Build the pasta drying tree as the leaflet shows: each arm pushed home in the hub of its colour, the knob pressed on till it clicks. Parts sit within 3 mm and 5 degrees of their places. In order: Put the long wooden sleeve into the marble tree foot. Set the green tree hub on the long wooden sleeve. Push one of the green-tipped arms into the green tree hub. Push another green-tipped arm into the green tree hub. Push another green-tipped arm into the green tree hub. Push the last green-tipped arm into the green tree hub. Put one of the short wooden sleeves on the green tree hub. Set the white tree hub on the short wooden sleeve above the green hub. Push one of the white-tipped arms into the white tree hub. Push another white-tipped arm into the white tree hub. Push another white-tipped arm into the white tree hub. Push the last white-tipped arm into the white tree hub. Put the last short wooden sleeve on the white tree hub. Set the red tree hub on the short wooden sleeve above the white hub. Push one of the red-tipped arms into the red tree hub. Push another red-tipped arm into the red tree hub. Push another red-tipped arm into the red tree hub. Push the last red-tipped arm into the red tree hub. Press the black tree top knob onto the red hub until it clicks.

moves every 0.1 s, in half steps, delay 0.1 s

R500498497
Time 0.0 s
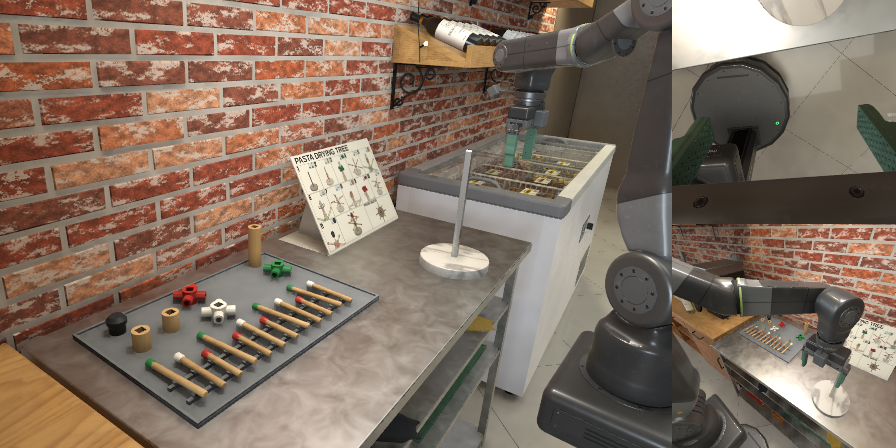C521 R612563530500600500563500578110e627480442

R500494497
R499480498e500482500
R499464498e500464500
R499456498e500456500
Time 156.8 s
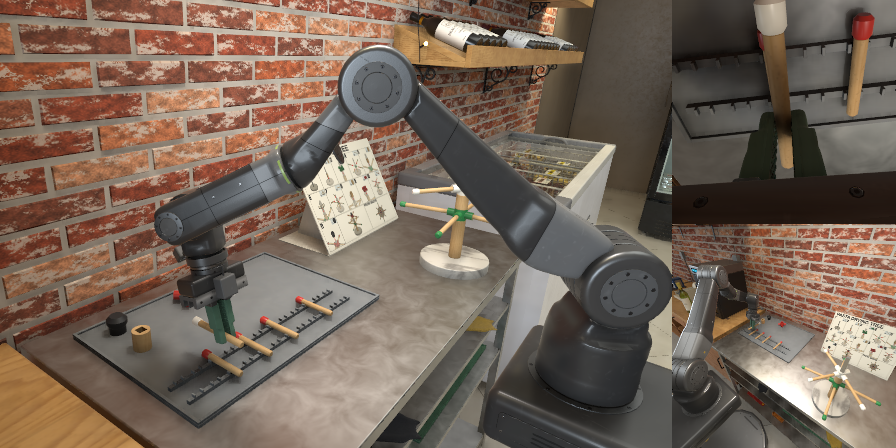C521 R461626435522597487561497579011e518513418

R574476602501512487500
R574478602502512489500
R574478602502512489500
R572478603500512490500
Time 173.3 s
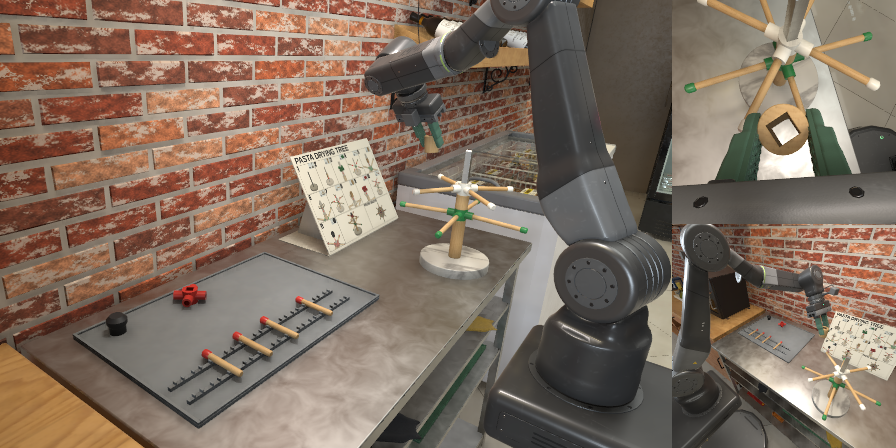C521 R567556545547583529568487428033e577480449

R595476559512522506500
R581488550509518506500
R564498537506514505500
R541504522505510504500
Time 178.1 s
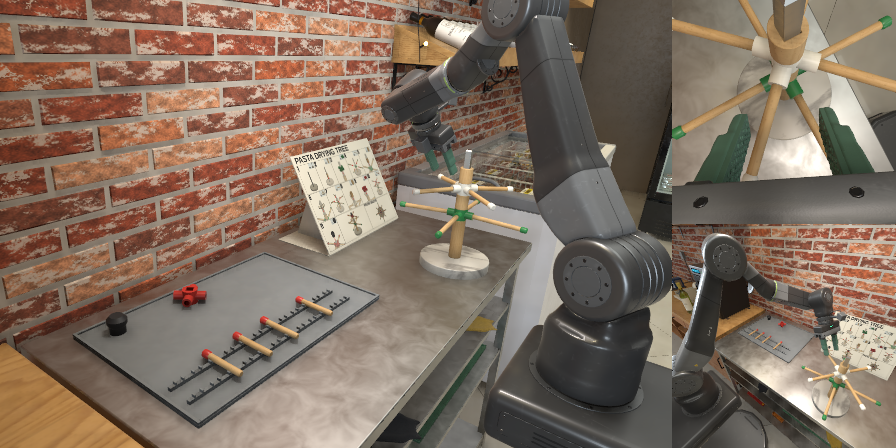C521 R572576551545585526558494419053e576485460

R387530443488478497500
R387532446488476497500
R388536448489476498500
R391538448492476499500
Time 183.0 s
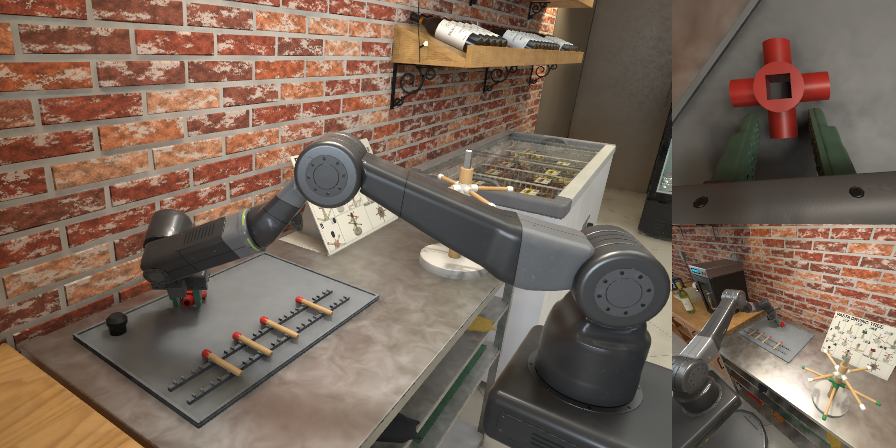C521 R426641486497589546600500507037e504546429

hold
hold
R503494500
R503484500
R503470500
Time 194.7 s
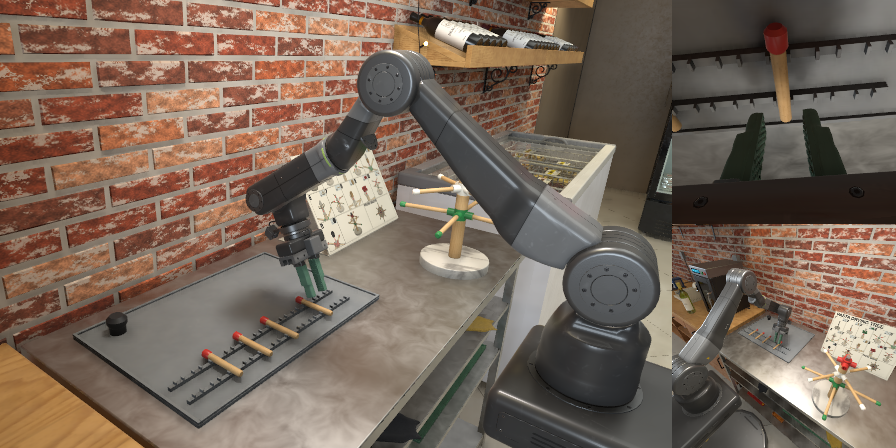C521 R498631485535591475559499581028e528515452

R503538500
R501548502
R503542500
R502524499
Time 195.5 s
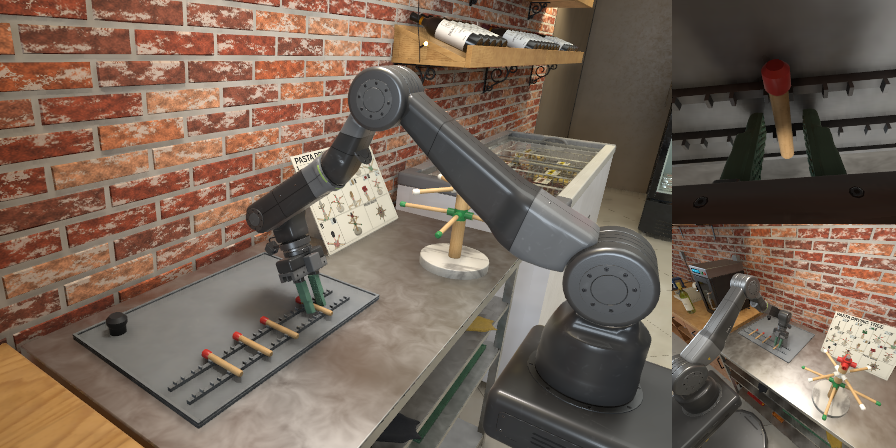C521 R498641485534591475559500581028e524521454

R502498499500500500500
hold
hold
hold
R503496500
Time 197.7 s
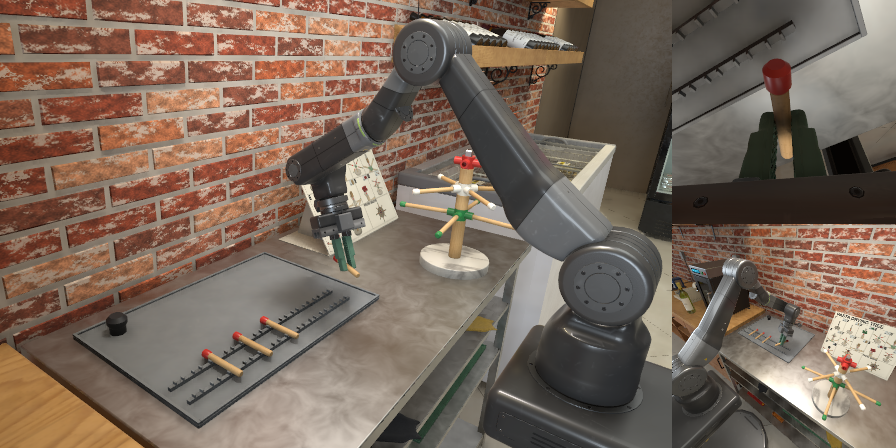C521 R517618494525591468589490544011e544502458

R603446546511564492500
R601446548513566493500
R602446549513566493500
R602446549514566495500
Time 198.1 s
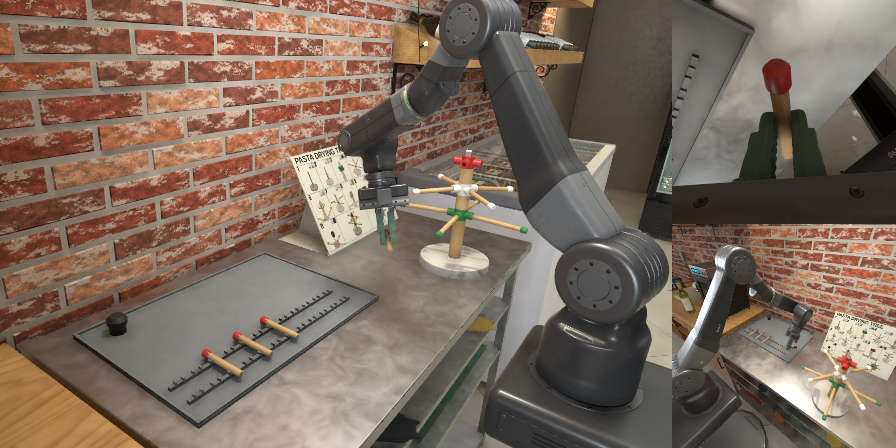C521 R539606505513593466599484495011e563492461

R601448550516566495500
R600448549516566495500
R600448549516568498500
R598450550517568500500
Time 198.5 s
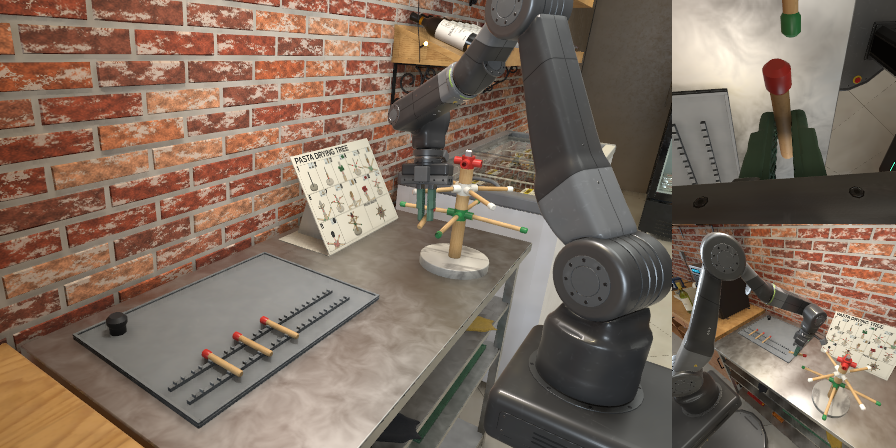C521 R564594518499597474579485441011e583482458

R598452550516566501500
R595456549514566502500
R592458549512568506500
R590462549510568507500
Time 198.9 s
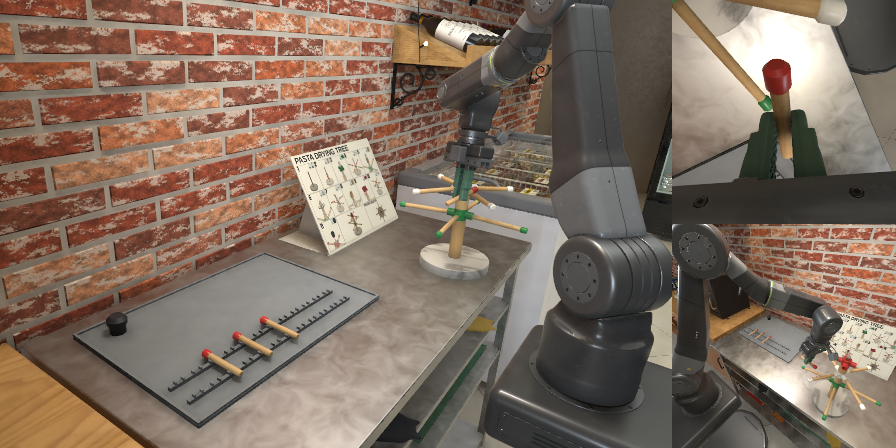C521 R582585528489598487546493411011e593479456

R584464548510566510500
R578468550509566513500
R567470548509566516500
R554474547508562521500
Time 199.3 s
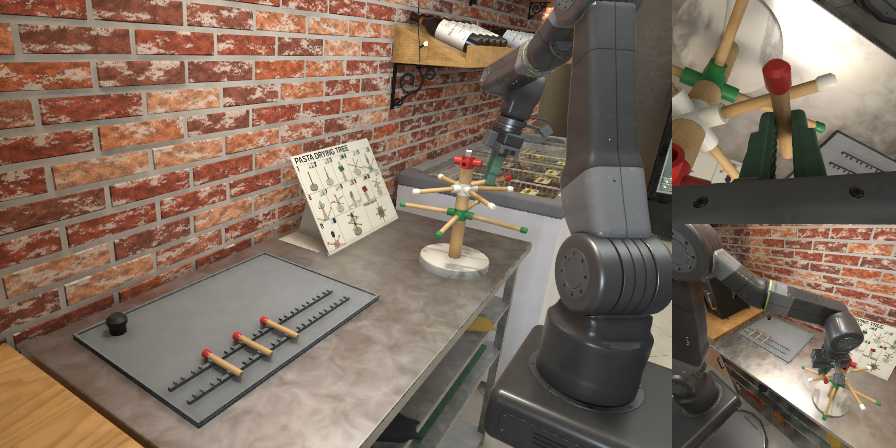C521 R600578539478598502497501400011e603478455

R535478544506554523500
R520482538505544521500
R508488524505530516500
R502492513501518512500
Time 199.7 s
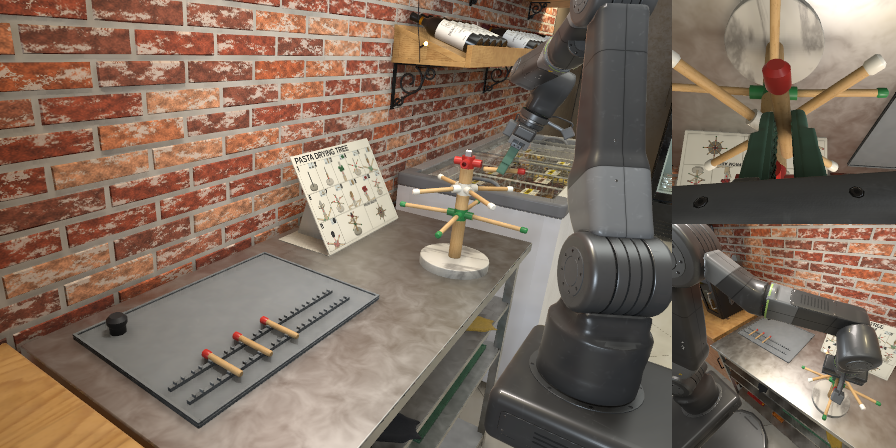C521 R609573549467593517457502410011e608479456

R499496506502510506500
hold
hold
hold
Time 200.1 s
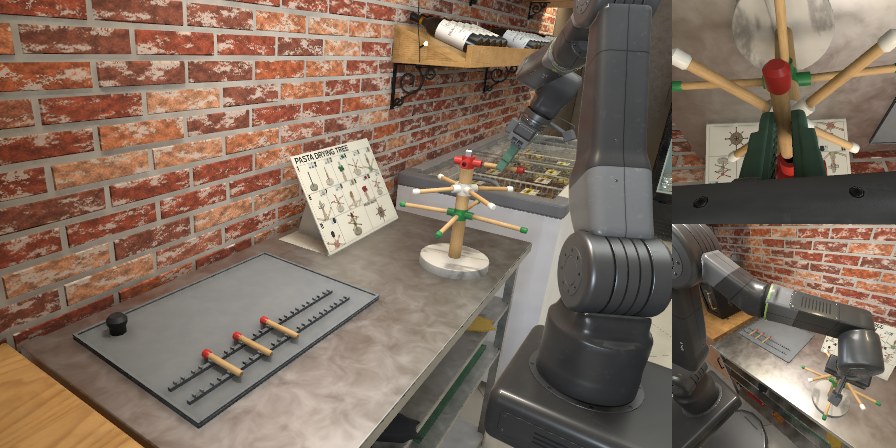C521 R609572551463590522449500414011e609479456

hold
R498500497
R496500495
hold
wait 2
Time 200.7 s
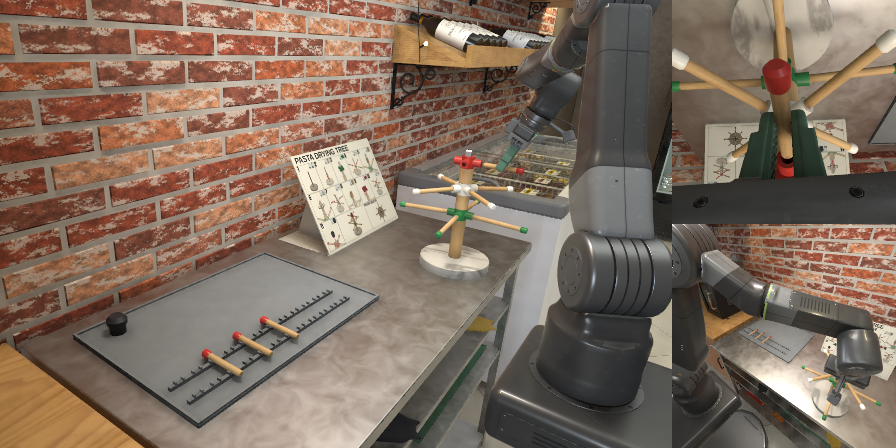C521 R609572550464591522449500414011e609478456

R494498502
R488498504
R485498506
R485498506
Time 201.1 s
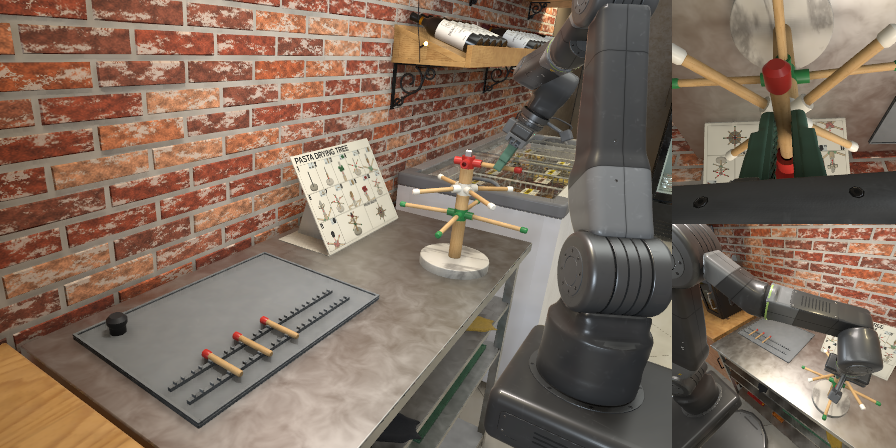C521 R607572551464591522449500414011e609479456

R485498506
R485498506
R488498504
R491498501
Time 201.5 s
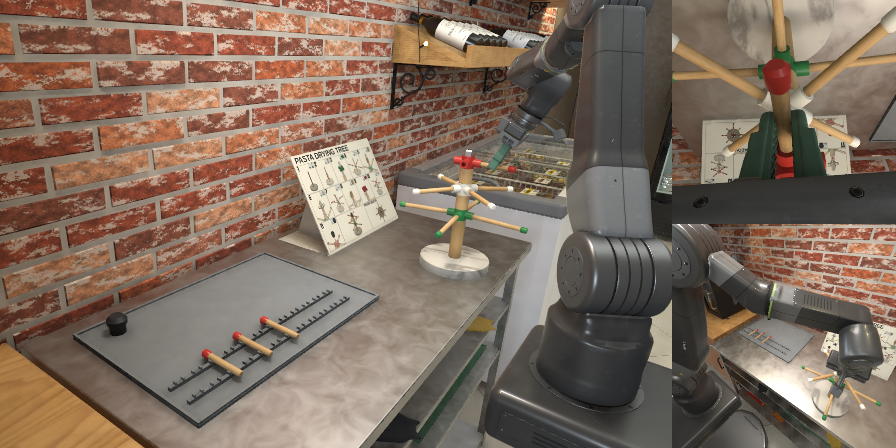C521 R604572553464591522449500414011e608479457

R494498499
hold
hold
R499498498500498500515
hold
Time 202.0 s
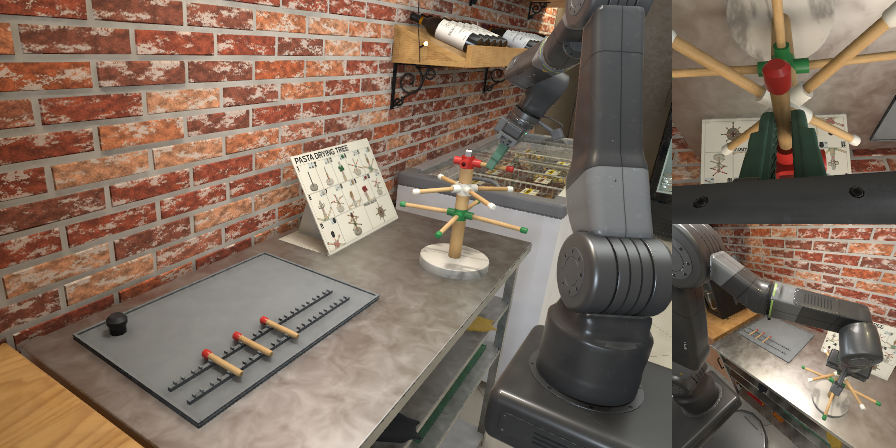C521 R603572553464591522449500414011e607479458

R498500497500500500500
R498500497
hold
hold
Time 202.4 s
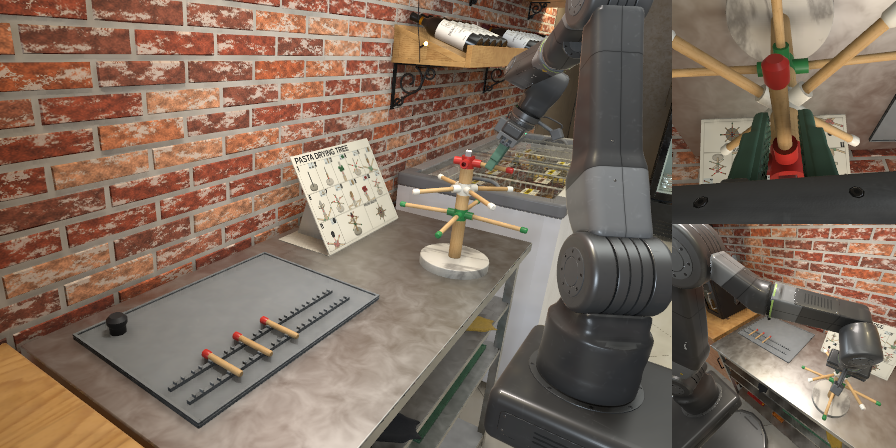C521 R603572553464591521449500414026e607479458

hold
hold
R508482494
R513466491
R511460487502498499500
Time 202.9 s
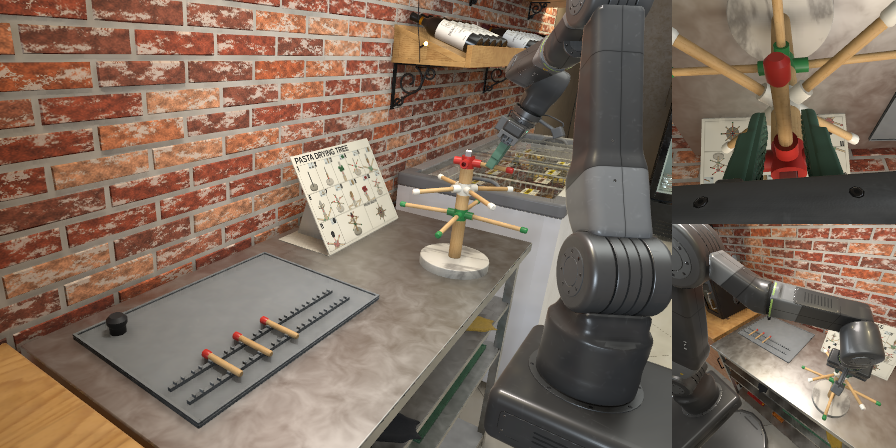C521 R604570553464591522449500414026e607479457

R502466486505492496500
R486472481510478490500
R466478470514464485500
R440494452510450483500
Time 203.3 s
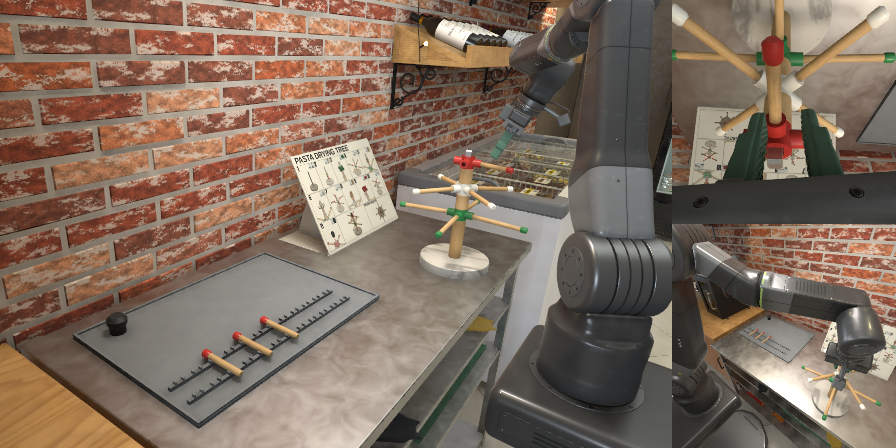C521 R603563550466591522460507409026e607477452

R421510439505440484500
R409528433498436484500
R404540429491434487500
R404546429487436489500
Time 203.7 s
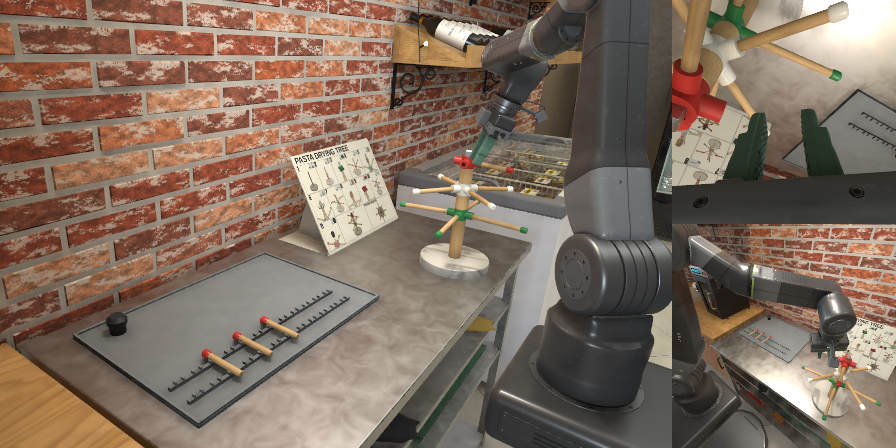C521 R586567537470595510504512401026e601474446

R404548429487438492500
R406550428487438492500
R406550428485438493500
R407552427485438496500
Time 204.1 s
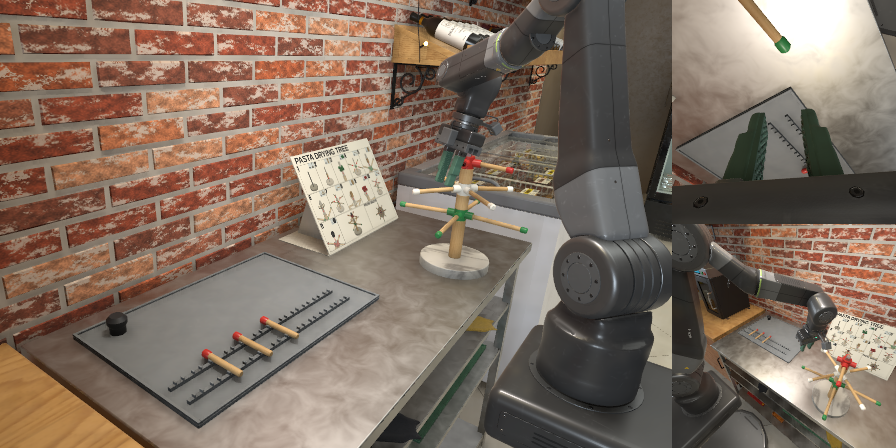C521 R566578522477596488549501413026e593476448

R409550430488438497500
R409550430488440497500
R409550430488440497500
R411550431487440499500
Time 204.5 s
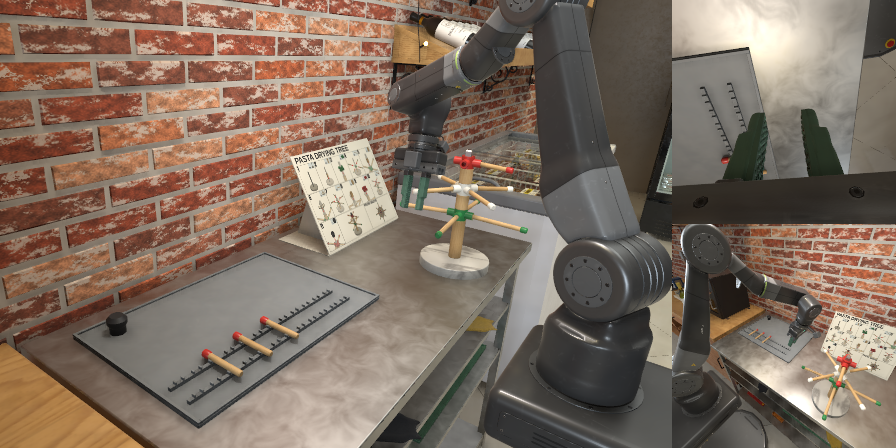C521 R546589507490595470583491444026e580480452

R410550434488440501500
R412550433491440501500
R412552433491442501500
R412550433492442503500
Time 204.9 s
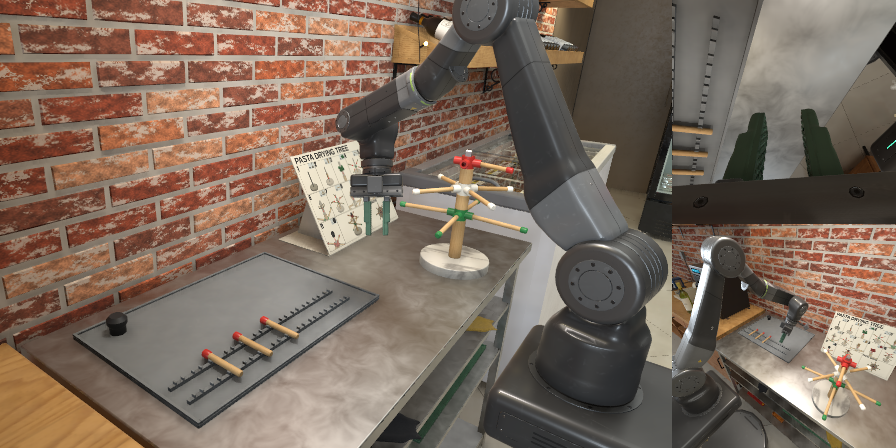C521 R527600493507592462598488487026e563487454

R411552436492442503500
R411552436492444506500
R411554439493444507500
R412554440496444508500
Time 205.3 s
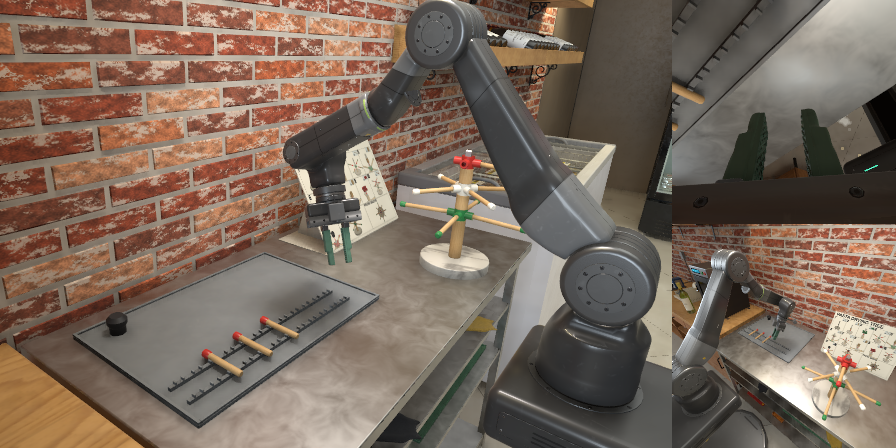C521 R505613478522590463593492536026e541499449

R414554439496444508500
R423552445496448508500
R432548453496454508500
R447540464496462505500
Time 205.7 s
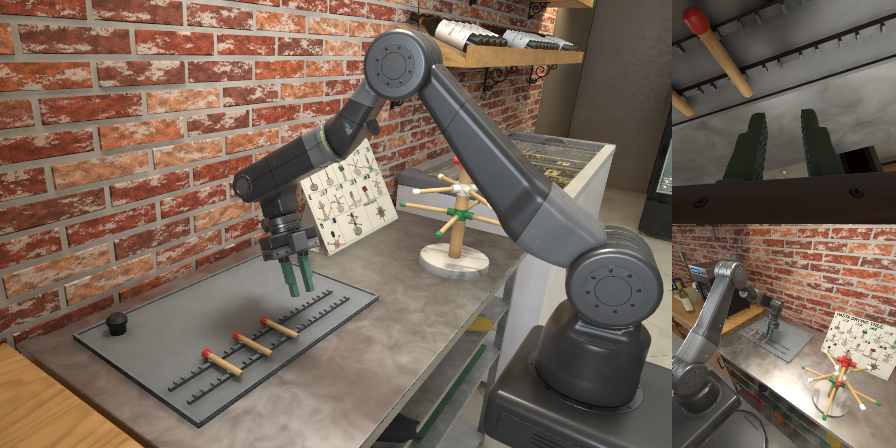C521 R489624467530590470575497566026e529508443

R461534474498468504500
R475524483498478504500
R487514489498488501500
R495506496498494501500
